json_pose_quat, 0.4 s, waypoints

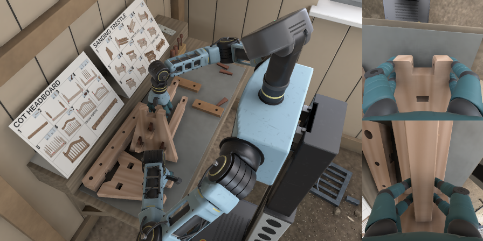R 469 -90 160, -3 19 -98, -99 -15 0, 29, tips 18 -22 130, 19 23 131, -19 23 131, -19 -22 131. L 330 162 50, -9 1 -100, -6 100 2, 94, tips 18 55 132, 19 -54 132, -19 -62 132, -19 62 132. Base. Camera 37 609 1201, 26 -55 -80, -91 -42 0
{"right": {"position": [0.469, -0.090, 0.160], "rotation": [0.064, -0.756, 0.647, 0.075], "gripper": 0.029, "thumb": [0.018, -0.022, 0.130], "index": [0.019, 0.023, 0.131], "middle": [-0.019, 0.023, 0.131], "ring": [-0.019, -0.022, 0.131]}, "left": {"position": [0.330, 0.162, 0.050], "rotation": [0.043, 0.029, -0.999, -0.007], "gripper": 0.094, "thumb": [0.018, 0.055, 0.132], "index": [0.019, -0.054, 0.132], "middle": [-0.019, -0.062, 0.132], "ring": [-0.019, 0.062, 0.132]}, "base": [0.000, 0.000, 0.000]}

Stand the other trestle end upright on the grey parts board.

{"right": {"position": [0.469, -0.090, 0.161], "rotation": [0.065, -0.756, 0.647, 0.076], "gripper": 0.014, "thumb": [0.018, 0.008, 0.116], "index": [0.019, -0.022, 0.101], "middle": [-0.019, -0.021, 0.102], "ring": [-0.019, 0.022, 0.103]}, "left": {"position": [0.334, 0.141, 0.128], "rotation": [0.218, 0.085, -0.972, 0.019], "gripper": 0.079, "thumb": [0.019, 0.019, 0.131], "index": [0.019, 0.002, 0.123], "middle": [-0.019, -0.004, 0.130], "ring": [-0.019, 0.005, 0.130]}}
